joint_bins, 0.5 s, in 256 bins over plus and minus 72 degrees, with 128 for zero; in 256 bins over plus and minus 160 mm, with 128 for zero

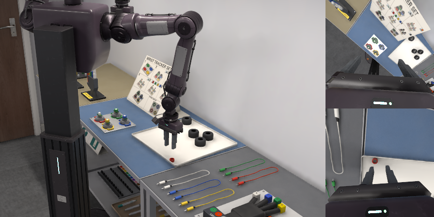R joints 31 104 -115 119 -7 -17 111, 76 -438 81, 0 1 -100, 42 91 1, 34. L joints 152 -5 -131 95 -36 59 -165, 439 -50 502, 0 0 -100, 0 -100 0, 110. Torso joints 855. Base. Camera -1547 -992 971, 87 32 -38, 34 -94 0

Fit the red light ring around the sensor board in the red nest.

127 125 124 121 133 133 139 79 128 128 128 128 128 128 128 255 128 128 128 128
